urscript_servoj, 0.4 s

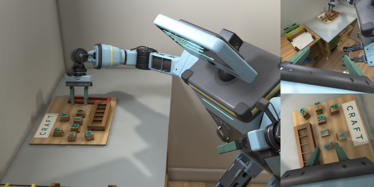R joints 67 79 -21 75 -78 90 -64, 484 -587 79, 24 36 -90, 82 -57 -1, 48. L joints 44 89 30 118 -37 84 -50, 352 310 331, 18 -76 -62, -97 -3 -24, 110. Torso joints 324. Base. Camera 1004 1005 993, -41 -78 -47, -88 48 -4
servoj([1.1657, 1.3863, -0.3607, 1.3160, -1.3676, 1.5769, -1.1148]) # right
rq_move(144) # right
servoj([0.7716, 1.5518, 0.5210, 2.0650, -0.6455, 1.4657, -0.8809]) # left
rq_move(0) # left
set_torso([0.324])
set_base([0.000, 0.000, 0.0000])

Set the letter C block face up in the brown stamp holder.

servoj([1.1511, 1.3820, -0.3680, 1.3110, -1.3769, 1.5616, -1.1348]) # right
set_base([0.000, 0.000, -0.0001])
